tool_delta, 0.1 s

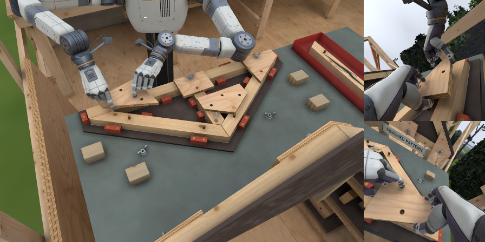R -259 718 642, 16 98 7, 40 0 -92, 46, tips 15 5 125, 14 87 125, 6 45 63, -10 42 56, -22 41 51. L -153 724 678, -23 82 -52, 34 57 75, 32, tips 15 -14 125, 15 -79 125, 6 -44 75, -10 -40 67, -21 -39 60. Camera 817, 1 80 60, 100 -1 0

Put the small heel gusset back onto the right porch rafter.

R471500496497500519485t500509500i501491500m500500500r500500500l500500500 L508470522500512516499t500499500i499500500m500500500r500500499l500500499
